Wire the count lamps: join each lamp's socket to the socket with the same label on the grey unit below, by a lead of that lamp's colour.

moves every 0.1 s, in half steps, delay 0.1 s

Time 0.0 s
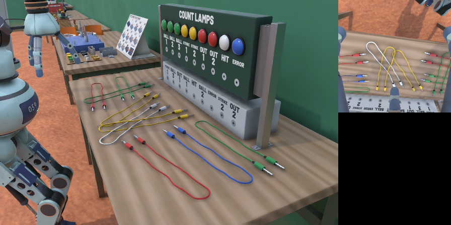C525 R407551453501600499497501600142t500418647i571541647m429541647e350441500

hold
B501499501
B502495504
B504490508
B506486513
B509482517
B511478520
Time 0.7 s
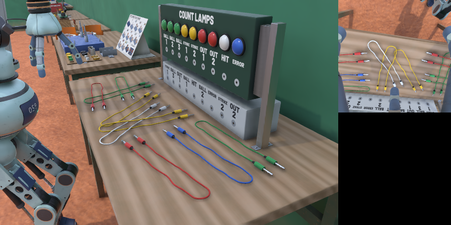C525 R409551451501600499495501600142t500418647i571541647m429541647e352441496

B513474523
B514471526
B515468528
B516466530
B517465532
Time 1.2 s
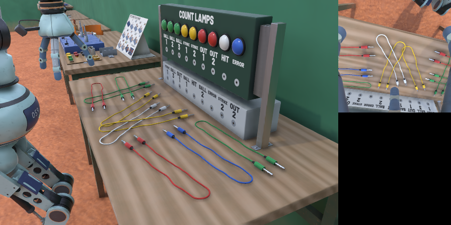C525 R422551443501600499486501599142t500418647i571541647m429541647e361441483

B518463533
B518464532
B518464532
B517465532
B516466531
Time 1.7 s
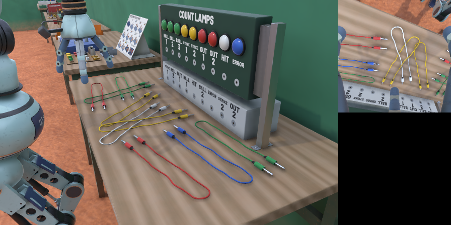C525 R440551435501600500474501596142t500418647i571541647m429541647e374441467

B515468529
B514471526
B513474523
B511477521
B509481517
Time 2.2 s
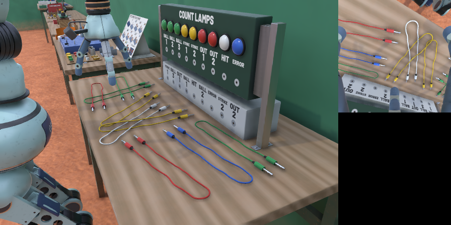C525 R456551430501600500463501593142t500418647i571541647m429541647e387441455

B507485513
B505490509
B502495505
hold
hold
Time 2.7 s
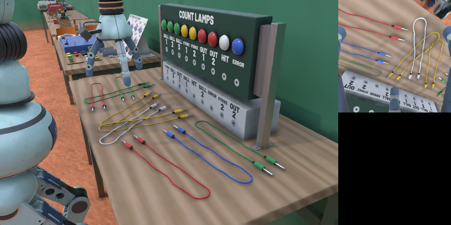C525 R463551428501600500459500591142t500418647i571541647m429541647e393441450

hold
hold
hold
hold
hold
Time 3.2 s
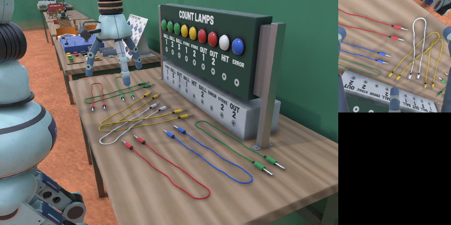C525 R463551428501600500459501591142t500418647i571541647m429541647e393441450

E502494
E509477
E517458
E519452
E514465
hold
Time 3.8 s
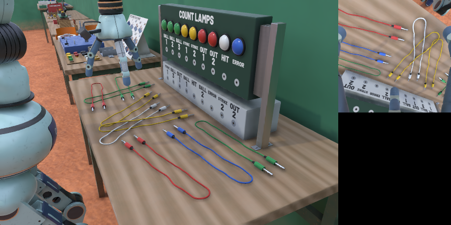C525 R463551428501600500459501591142t500418647i571541647m429541647e393441450

hold
hold
hold
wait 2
R505496503500510500500
R511492504500522498500
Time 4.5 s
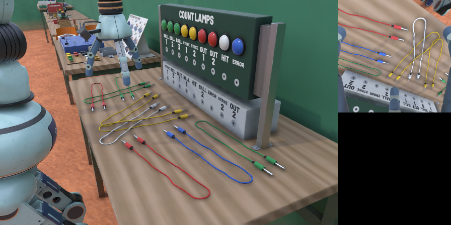C525 R463551428501600500459501591142t500418647i571541647m429541647e393441450

R517490508501542496500
R520490510499558494500
R522488511499566494500
R522486511499572494500
R524486511497572493500
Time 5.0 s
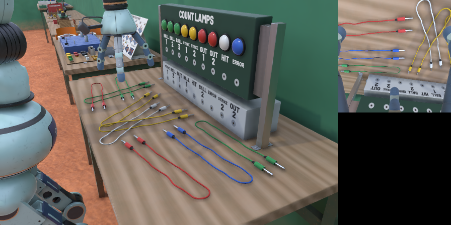C525 R467548430505600499501501600142t500418647i571541647m429541647e393441450

R526486512495572493500
R524486511495574493500
R524486511495572495500
R526484512495574495500
R528484512493574494500
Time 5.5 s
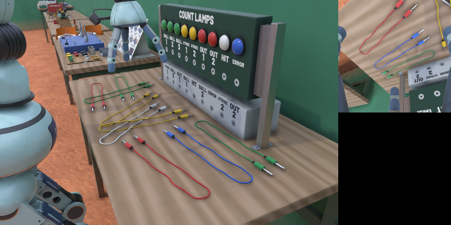C525 R474544433507599491564502576142t500418647i571541647m429541647e394442451

R526486512493572496500
R526486512492572498500
R528486512492574498500
R528486514492574498500
R528486512494574501500
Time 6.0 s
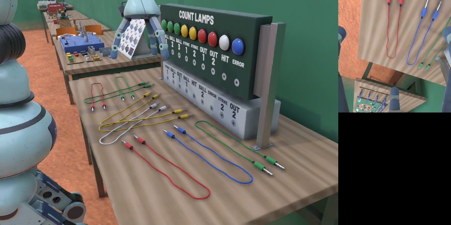C525 R481540436500598481598503517142t500418647i571541647m429541647e402444452

R526486512494572501500
R528486512494572501500
R528484512493574503500
R527486510493572505500
R527486510495572505500
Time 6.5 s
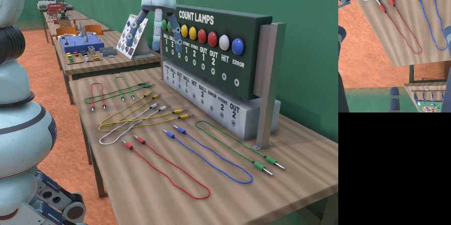C525 R488536440485597480587503450142t500418647i571541647m429541647e415449452

R527486510495572505500
R527486510497572505500
R527486508497572505500
R525486507498572508500
R525488509500572508500
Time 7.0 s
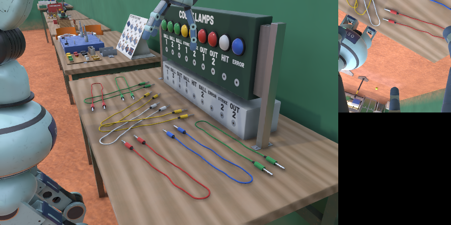C525 R495531443470595493534504406142t500418647i571541647m429541647e429457450

R525488507501572506500
R523488507501572506500
R521488506501572506500
R521488506503572507500
R519488506503570505500
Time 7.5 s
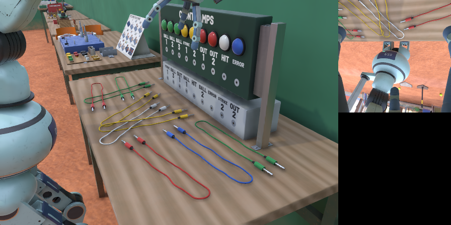C525 R502528446467593516466504406142t500418647i571541647m429541647e437464445

R515490505504564503500
R511492504504554503500
R509494504504538503500
R507496504502524500500
hold
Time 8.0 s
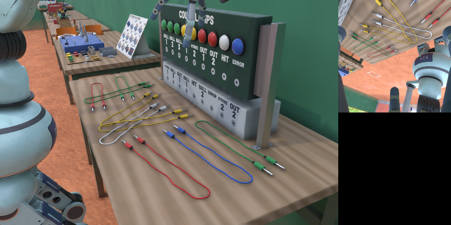C525 R506525448477591535422505437142t500418647i571541647m429541647e436463441

R500500500500504500500
hold
hold
R500502500
R498510500e500512500
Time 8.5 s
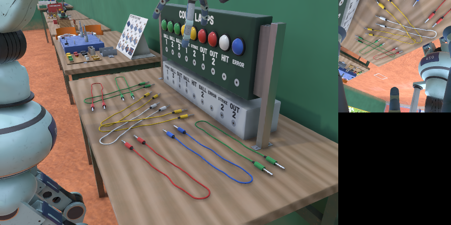C525 R507525448479591537419505442142t500418647i571541647m429541647e435462441

R498520500e500526500
R498528500e500538500
R498532500e500544500
R500540500e500550500
R502546500e502552498
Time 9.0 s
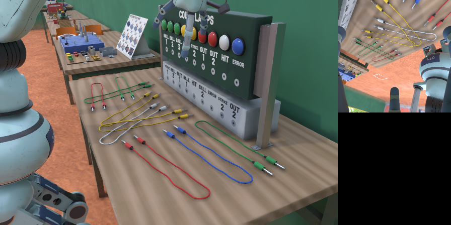C525 R506533448479591537419505442142t500418647i571541647m429541647e435470441

R500550500e502552498
R500550500e502550500
R502546500500500500500e502548500
R502540500e502544500
R500540500e502542500
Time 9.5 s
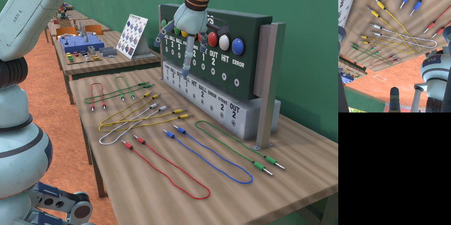C525 R507546448479591537419505442142t500418647i571541647m429541647e435484441

R500542500e500542500
R500544500e502542500
R502540500e502540502
R502542500e502540502
R500542500e502540502
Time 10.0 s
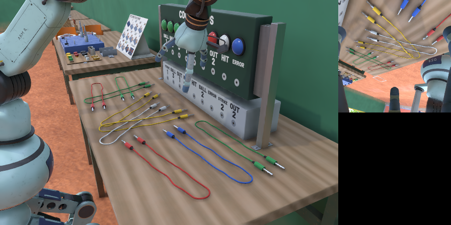C525 R507557448479591537419505442142t500418647i571541647m429541647e435495441

R500542500e502540502
R500540500e504540503
R502542500e503542505
R502544500e503544505
R500546500e503542505
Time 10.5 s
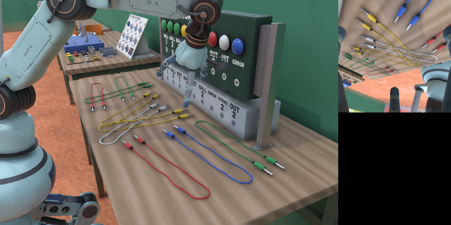C525 R507569448479591537419505442142t500418647i571541647m429541647e435506442

R500542502e503540505
R500542502e503540507
R500542500e503540507
R500538500e503540505
R500538500e501538506
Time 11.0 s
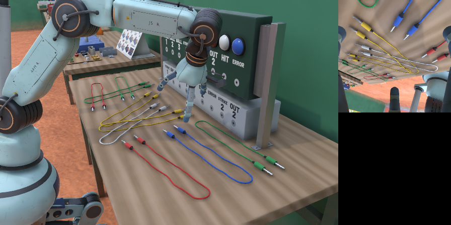C525 R507581448479591537419505442142t500418647i571541647m429541647e436518444

R498538500e501536506
R498536498e501534504
R500528498e501532504
R500522500e499524504
R498514500e500512502
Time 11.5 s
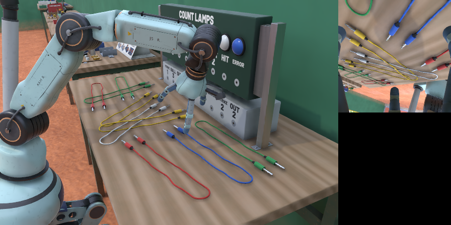C525 R507590448479591537419505442142t500418647i571541647m429541647e436527445

hold
R500502500
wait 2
Rt500502500i497498500m503498500
Rt500506501i492495502m508495502
Rt500524506i475485506m525485506
Rt500525505i473485505m527485505
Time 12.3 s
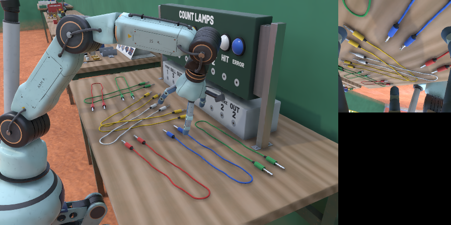C525 R507591448479591537419505442141t500421647i567539647m433539647e436529445

Rt500522504i473485503m527485503
Rt500513500i473485499m527485499
Rt500510499i474485496m526485496
Rt500509498i477486495m523486495
Rt500512496i483490496
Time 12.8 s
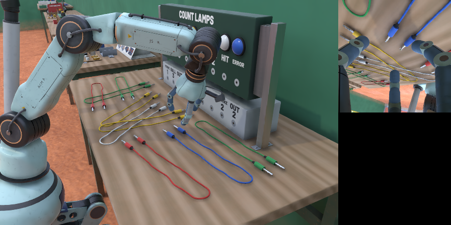C525 R507591448479591537419505442060t500450652i528516651m472516651e436529445

Rt500511495
hold
hold
Rm501500499
hold
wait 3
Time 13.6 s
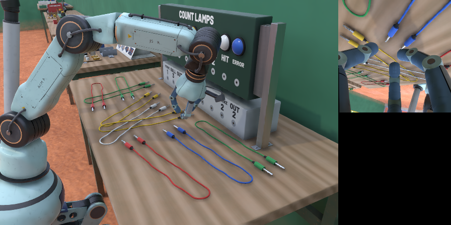C525 R507591448479591537419505442027t500464646i511506647m487508646e436529445

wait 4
R499516504
R496534509500498500500
R496550511
R498556512
R498548510
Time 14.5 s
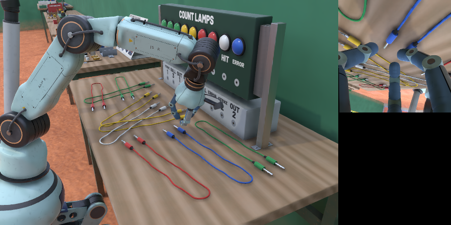C525 R506600450479591537419505441027t500464646i511506647m487508646e436529446

R496534507500498498500
R497518504
hold
hold
hold
R492510507500502500500t500504500i495497499m504498500
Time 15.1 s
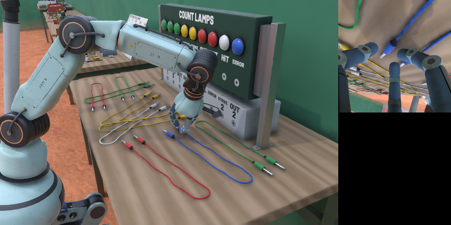C525 R506606451479591537420506440027t500464646i511506647m487508646e437529447

R483524511500504500500
R488534510t500504500i495497499m504498500
R495538503t500504500i496498500m504497500
R500528500t500504500i496498500m504497500
Rm505497500
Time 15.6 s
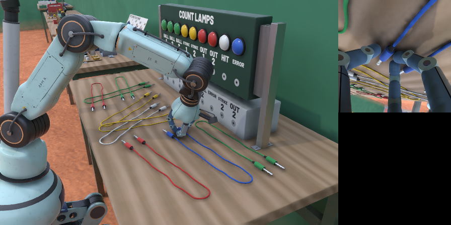C525 R503612453480591537419506442015t500469646i503502644m490506647e436529448

Rt500504501m507497499
hold
Rt500505500
Rt500506500
hold
Rt500507499
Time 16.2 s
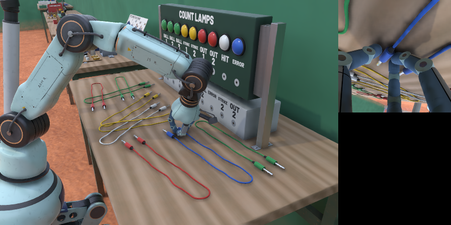C525 R504612453481590538419507442013t500470647i502501645m490504649e436529448

Rt500507499
hold
R498512500t500507499
R498508500
Rt500507499
